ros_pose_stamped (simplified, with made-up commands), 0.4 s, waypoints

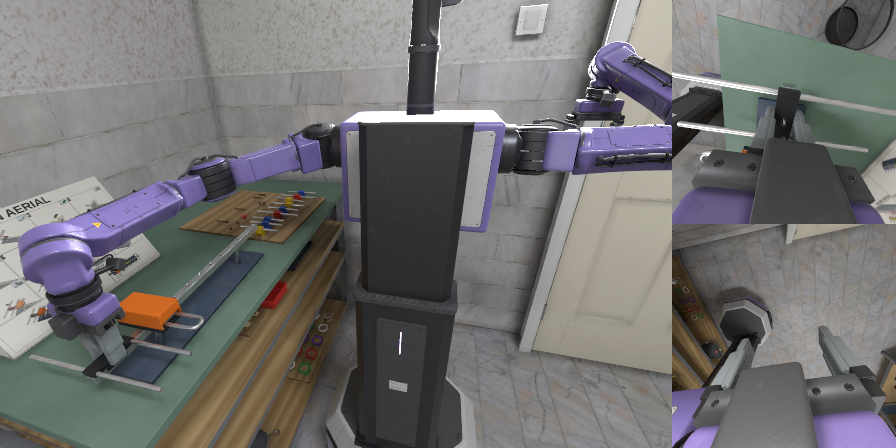R 322 -443 1066, 0 0 -100, 0 -100 0, 94. L -464 489 872, 0 0 -100, -1 100 0, 26. Base. Camera -732 -41 1315, 85 28 -45, 28 -96 -5
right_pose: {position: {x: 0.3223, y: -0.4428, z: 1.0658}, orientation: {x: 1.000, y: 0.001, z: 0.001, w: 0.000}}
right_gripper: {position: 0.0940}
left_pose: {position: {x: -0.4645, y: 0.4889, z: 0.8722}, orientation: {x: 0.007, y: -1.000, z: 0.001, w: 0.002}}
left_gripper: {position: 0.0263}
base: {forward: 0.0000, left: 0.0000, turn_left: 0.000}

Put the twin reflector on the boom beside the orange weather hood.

right_pose: {position: {x: 0.3219, y: -0.4420, z: 1.0665}, orientation: {x: 1.000, y: 0.001, z: 0.001, w: 0.000}}
left_pose: {position: {x: -0.4647, y: 0.4892, z: 0.8722}, orientation: {x: 0.007, y: -1.000, z: 0.003, w: 0.002}}
left_gripper: {position: 0.0010}
